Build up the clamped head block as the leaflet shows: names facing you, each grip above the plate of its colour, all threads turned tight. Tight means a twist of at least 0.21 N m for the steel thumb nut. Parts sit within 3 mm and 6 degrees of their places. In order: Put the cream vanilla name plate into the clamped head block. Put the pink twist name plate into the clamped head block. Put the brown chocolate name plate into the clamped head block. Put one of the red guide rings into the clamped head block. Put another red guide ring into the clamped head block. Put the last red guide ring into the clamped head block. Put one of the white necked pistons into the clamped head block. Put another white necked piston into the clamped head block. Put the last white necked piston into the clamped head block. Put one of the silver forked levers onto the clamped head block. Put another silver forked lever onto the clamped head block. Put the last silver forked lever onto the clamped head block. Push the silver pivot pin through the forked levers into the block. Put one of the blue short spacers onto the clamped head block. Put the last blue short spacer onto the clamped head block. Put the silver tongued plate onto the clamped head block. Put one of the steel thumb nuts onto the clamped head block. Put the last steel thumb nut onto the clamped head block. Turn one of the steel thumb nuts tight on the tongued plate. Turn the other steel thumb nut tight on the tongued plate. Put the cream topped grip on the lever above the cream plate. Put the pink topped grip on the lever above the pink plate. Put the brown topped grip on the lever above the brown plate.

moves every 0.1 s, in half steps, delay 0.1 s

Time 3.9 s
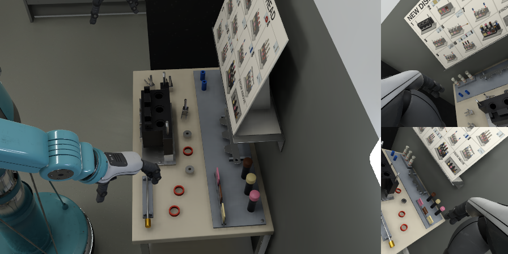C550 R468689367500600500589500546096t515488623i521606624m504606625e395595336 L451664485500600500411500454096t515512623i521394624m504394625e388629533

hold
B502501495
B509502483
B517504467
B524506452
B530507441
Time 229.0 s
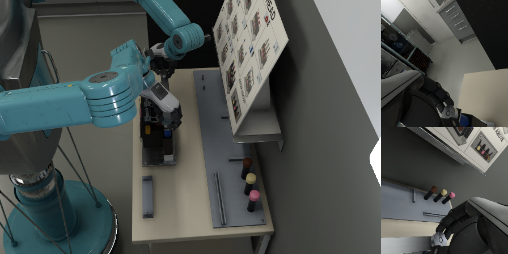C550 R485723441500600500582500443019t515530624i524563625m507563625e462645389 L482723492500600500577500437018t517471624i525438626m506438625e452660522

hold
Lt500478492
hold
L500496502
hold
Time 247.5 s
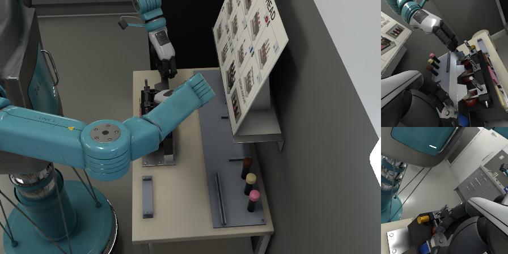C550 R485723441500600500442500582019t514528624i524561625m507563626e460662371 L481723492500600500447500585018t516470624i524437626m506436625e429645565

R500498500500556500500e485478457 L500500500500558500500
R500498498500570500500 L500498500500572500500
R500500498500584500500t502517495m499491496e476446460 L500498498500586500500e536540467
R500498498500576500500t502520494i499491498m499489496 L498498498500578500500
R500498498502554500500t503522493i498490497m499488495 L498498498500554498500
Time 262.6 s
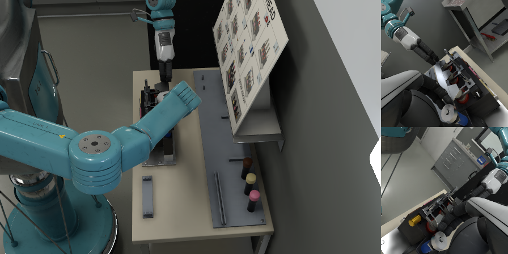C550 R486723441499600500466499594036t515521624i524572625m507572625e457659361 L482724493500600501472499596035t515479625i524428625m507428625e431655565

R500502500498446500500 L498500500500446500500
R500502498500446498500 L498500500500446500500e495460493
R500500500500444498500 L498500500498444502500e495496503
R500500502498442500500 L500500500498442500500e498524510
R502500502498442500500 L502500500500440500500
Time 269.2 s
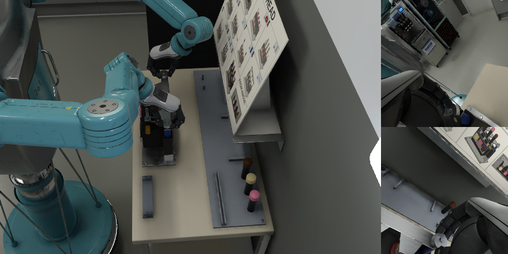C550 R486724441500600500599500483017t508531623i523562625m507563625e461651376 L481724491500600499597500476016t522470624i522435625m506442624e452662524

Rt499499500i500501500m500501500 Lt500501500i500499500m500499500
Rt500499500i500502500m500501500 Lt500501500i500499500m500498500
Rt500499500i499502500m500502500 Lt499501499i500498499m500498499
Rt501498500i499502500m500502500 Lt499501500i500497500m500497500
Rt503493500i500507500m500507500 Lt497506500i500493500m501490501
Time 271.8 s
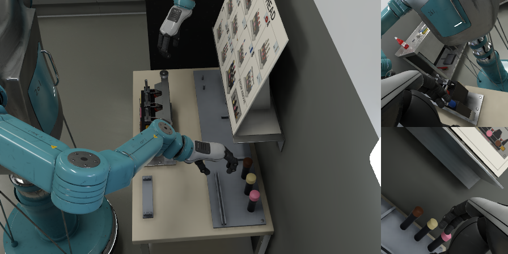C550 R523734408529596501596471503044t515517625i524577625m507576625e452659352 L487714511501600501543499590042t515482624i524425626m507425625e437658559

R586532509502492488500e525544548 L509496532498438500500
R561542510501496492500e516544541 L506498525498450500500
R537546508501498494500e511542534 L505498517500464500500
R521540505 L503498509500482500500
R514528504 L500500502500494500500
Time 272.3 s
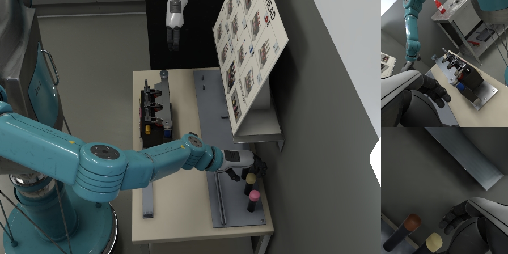C550 R542744410537593502593463508044t515517625i524577625m507576625e457670363 L489713518501600500494500600042t515482624i524425626m507425625e426656570

R506514503 L500500500
R502504502
L500500500
hold
hold
Rt500501500m500499500
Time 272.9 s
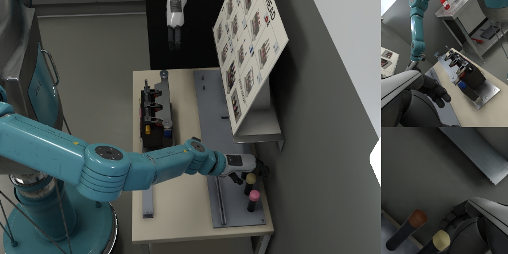C550 R544747410537593503592463508044t515517625i524577625m507576625e458673366 L489713519501600500491500600042t515482624i524425626m507425625e425656570

Rt500505500i500496501m500495500
hold
Rt500505500i500495500m500495500
Rt500505500i500494500m500495500
Rt500504500i500494500m500495500
Rt500505500i500495500m500495500
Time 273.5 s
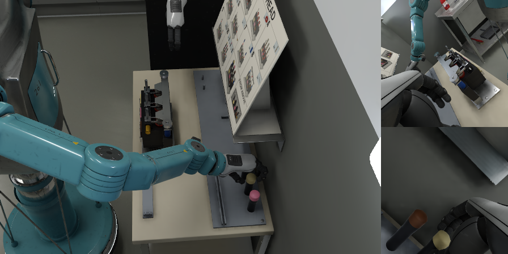C550 R544747410537593503592463508031t515524625i524570626m507569625e458673366 L489713519501600500491500600042t515482624i524425626m507425625e425656570

Rt500505500i500494500m500494500
Rt500505500i500494500m500497500
Rt500500499i500494500m499500500
Rt500504499i500498499m499497499
Rt501512497i499496498m499493497
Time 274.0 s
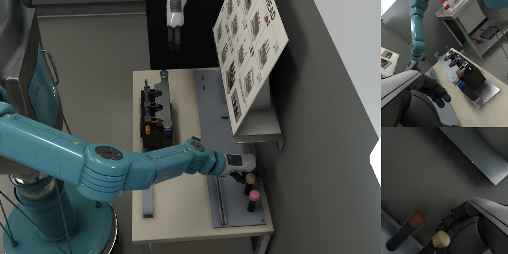C550 R544747410537593503592463508025t515525625i524564626m506566626e458673366 L489713519501600500491500600042t515482624i524425626m507425625e426656570

Rt501518496i499494498m500491497
R500496498i499494498m500493497
R500488500t501515496
R500480500t501515496
R500476500i499494498
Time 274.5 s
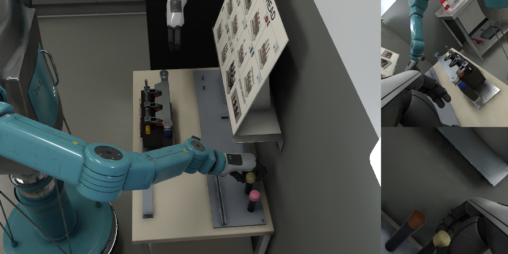C550 R544746410537593503592463508021t515528625i524563625m506565625e458673365 L489713519501600500491500600042t515482624i524425626m507425625e426656570

R500474500t501516495i499493498m500492497
R500474500
R502482498t502518495i499492498m500491497
Rt502520494i498491497m499490496
R500500500
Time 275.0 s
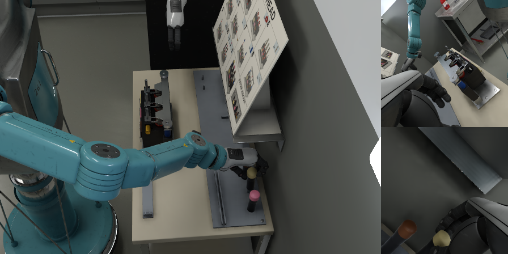C550 R544740410537593503592463508021t515528624i524563625m507565625e457669363 L489713519501600500491500600042t515482624i524425626m507425625e426656570

hold
hold
hold
R480492511
R458484524500502502500e498478489
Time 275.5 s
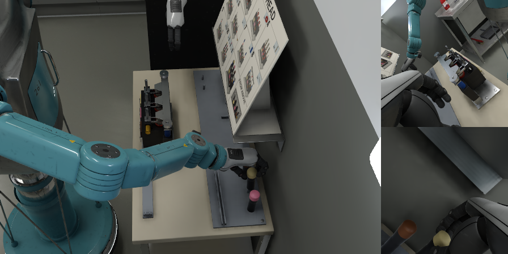C550 R544740410537593503592463508021t515528624i523563625m506564625e457669363 L489713519501600500491500600042t515482624i524425626m507425625e426656570

R435474538e496470487
R420468546500502502500e494472485
R413464549502502502500e496474489
R413466551502502502500e500476500
R420462556500502502500
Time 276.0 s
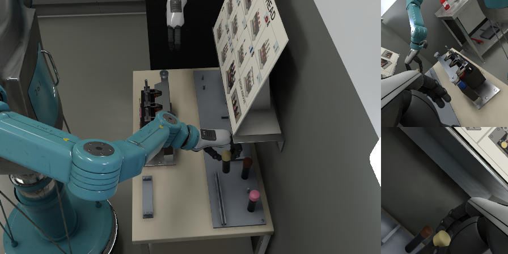C550 R524733421536593503593464506021t515528624i523563625m506564625e456662360 L489713519500600500491500600042t515482624i524425626m507425625e426656570

R425458563499504504500
R438454571
R451450579500502502500e521472562
R466448588500502502500e521468572
R476446589499502504500e518474580
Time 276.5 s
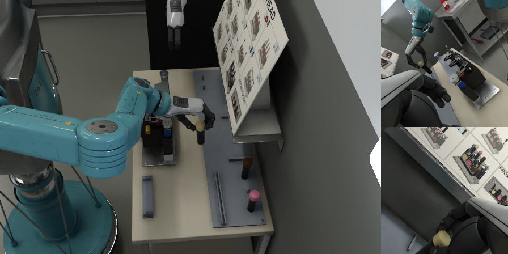C550 R508721439535594502594465504020t515528624i523563625m506564625e459656368 L489713519500600500491500600042t515482624i524425626m507425625e426656570

R474444589e512472575
R467446584500502502500e508472578
R451450577500504502500e504478578
R438454571e499476569
R425458563500502502500e496478566
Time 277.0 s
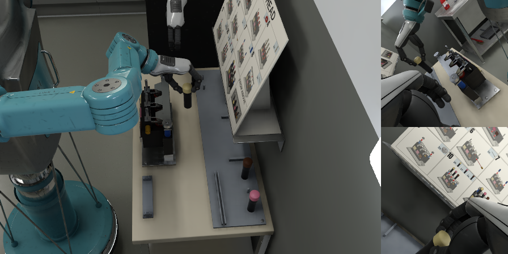C550 R498707462532595501595467501020t515528624i523563625m506564625e462649389 L489713519500600500491500600042t515482624i524425626m507425625e426656570

R418462556e491478567
R415466551500502502500
R415468549
R420476546500502502500
R431486540t501520494m500491497e484494560
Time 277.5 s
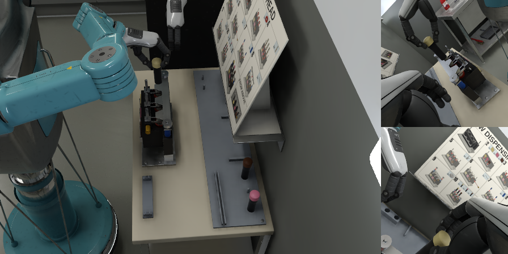C550 R475697476531595500595469500020t515528624i523563625m506564625e460644406 L489713519500600500491500600042t515482624i524425626m507425625e426656570

R460506524e490500537
R487520508
R500516500
R500506500
hold
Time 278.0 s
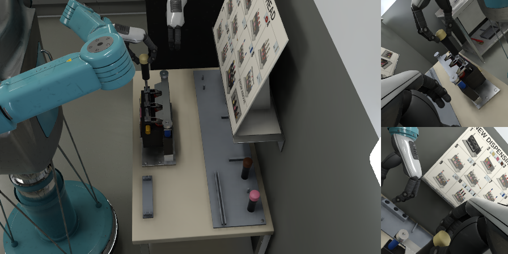C550 R468699480531595500595469499021t515528624i523563625m506564625e458645415 L489713519501600500491500600042t515482624i524425626m507425625e425656570

hold
R500506502500502502500
R500512502499502504500
R500512502
R502510500e504518499
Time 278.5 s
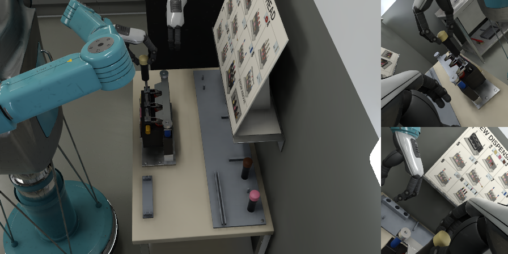C550 R468701481529596499596471499021t515528624i523563625m506564625e458646416 L489713519501600500491500600042t515482624i524425626m507425625e426656570

R502508500e507524495
R500506500e504522499
hold
hold
R500502500
